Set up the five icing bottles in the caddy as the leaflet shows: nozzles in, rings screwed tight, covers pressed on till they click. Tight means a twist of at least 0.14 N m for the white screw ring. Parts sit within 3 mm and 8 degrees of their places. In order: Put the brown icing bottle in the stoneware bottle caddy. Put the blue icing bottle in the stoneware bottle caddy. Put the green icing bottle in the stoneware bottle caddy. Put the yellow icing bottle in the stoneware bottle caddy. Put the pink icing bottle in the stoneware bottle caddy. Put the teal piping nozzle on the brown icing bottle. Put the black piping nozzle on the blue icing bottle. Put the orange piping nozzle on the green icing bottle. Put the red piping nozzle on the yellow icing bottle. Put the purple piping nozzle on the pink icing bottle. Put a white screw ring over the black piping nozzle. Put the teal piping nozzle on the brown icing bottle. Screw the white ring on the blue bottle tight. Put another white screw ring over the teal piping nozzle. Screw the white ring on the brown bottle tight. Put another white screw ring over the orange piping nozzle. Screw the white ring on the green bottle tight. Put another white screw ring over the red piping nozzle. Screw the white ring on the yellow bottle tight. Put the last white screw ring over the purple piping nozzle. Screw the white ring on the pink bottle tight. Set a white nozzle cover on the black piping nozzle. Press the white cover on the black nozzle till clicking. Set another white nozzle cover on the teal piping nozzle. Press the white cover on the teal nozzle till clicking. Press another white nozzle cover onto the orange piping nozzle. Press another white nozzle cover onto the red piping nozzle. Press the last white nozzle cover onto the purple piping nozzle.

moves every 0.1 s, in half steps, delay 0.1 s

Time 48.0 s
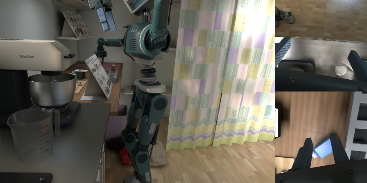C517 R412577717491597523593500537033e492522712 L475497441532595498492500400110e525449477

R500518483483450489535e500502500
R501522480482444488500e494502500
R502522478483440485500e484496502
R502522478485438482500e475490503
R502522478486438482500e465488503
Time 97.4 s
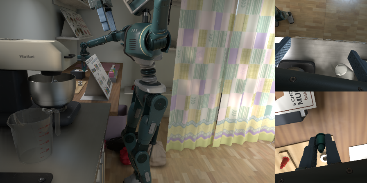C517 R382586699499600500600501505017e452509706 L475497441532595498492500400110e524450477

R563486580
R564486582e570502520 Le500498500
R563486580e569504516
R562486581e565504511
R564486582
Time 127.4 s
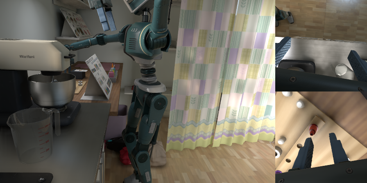C517 R348592674496600502557501582032e423518681 L475497441532595498492500400110e524448477

R489504494
hold
hold
hold
R501514502503500501500
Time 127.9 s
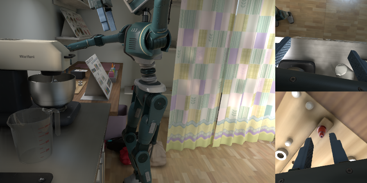C517 R345593671496600502557501582032e420519676 L475497441532595498492500400110e524448477

R501530502
R500546500
R499550498
R501544497
R500528500
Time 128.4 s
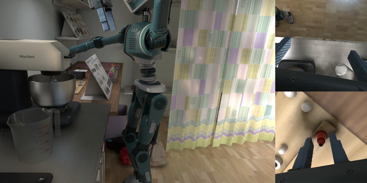C517 R345603671495600503557500582032e419523674 L475497441532595498492500400110e524449477

R500512500
R500504500
hold
R500500500500500500477
hold
hold
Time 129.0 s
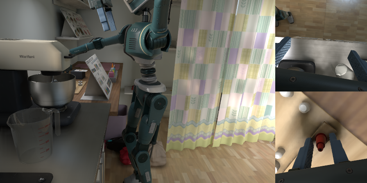C517 R345606671495600503557500582031e419525672 L475497441532595498492500400110e524449477

hold
hold
hold
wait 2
R501482502
R508462503
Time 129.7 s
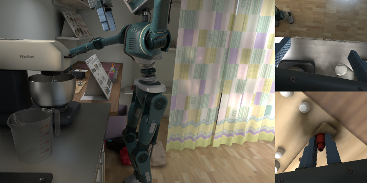C517 R346605671495600503557500582017e419525672 L475497441532595498492500400110e524449477

R532450516
R556448528
R577452539
R589458542
R595466547
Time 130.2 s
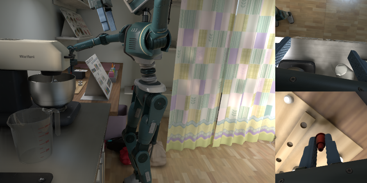C517 R358593677494600503557500582017e429516689 L475497441532595498492500400110e524449477

R595470547
R598474548
R598478548
R598480548
R597480546
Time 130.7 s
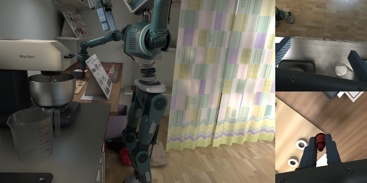C517 R383585690494600504557500582017e452508707 L475497441532595498492500400110e524449477

R598480548
R598482548e599474522
R599484550
R598486548
R598488548
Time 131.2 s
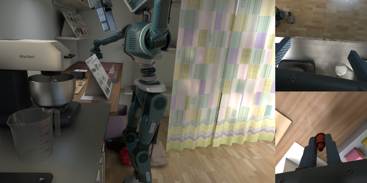C517 R409581702495600503557500582017e479501713 L475497441532595498492500400110e525448477

R595488547
R595490547e593478485
R593492545e589484480
R577496539e574488480
R561500530e557490482
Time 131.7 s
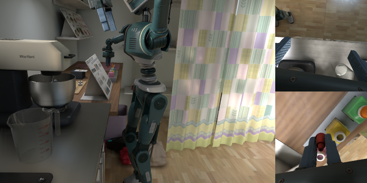C517 R434578714495600503557500582017e504494710 L475497441532595498492500400110e525448477

R542504520
R527506513
R511506506
hold
R500500500
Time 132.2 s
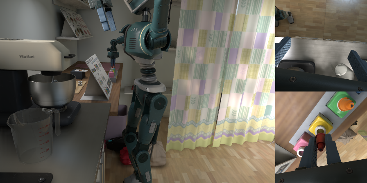C517 R443579718495600503557500582017e513492707 L475497441532595498492500400110e525448477

hold
R500500500
R496504501
R493506505
R491508505
R493508505
